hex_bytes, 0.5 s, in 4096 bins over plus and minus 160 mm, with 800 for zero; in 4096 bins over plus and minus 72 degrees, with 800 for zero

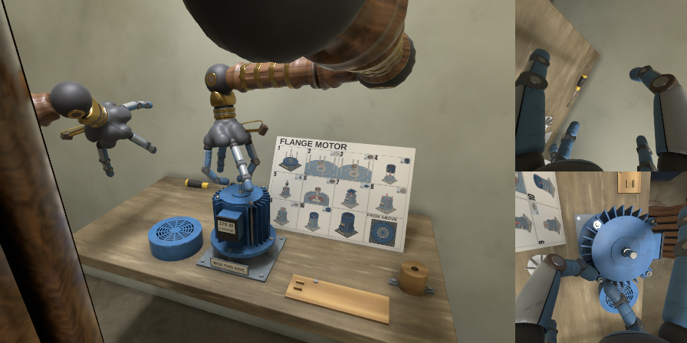R -77 376 806, 8 98 -19, -93 1 -36, 22, tips 0 -21 163, 146 0 158, 0 21 163, -146 0 157. L -403 280 938, 5 57 82, -89 -34 29, 139, tips 0 80 184, 120 0 176, 0 -79 184, -122 0 174. Base. Camera 569, -1 39 92, 100 2 0

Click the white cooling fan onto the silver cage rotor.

800800800800800800E2D8008008008008008008008008008008008008008008008008008000018008697E27EC8008058007C77EF81C800804800800800
